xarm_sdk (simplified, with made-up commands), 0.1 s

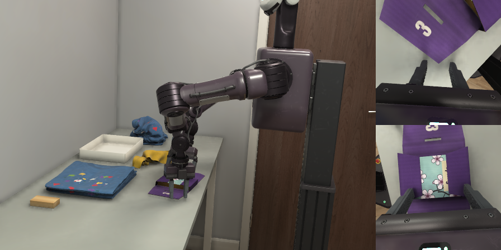R 441 -153 37, 4 44 -90, 100 -8 0, 100. L 389 40 21, -1 0 -100, -86 -51 1, 44. Base. Camera -5 1553 636, 23 -95 -21, -97 -25 5
right.set_servo_cartesian([441.4, -153.4, 37.1, 179.8, -26.3, 85.3])
right.set_gripper_position(775)
left.set_servo_cartesian([389.5, 40.2, 21.4, 179.6, 0.4, -59.5])
left.set_gripper_position(337)
base.move(0.0, 0.0, 0.0)

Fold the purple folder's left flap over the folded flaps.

right.set_servo_cartesian([441.0, -155.1, 29.4, 179.8, -25.8, 85.3])
right.set_gripper_position(777)
left.set_servo_cartesian([390.5, 38.0, 10.8, 179.5, 1.3, -60.0])
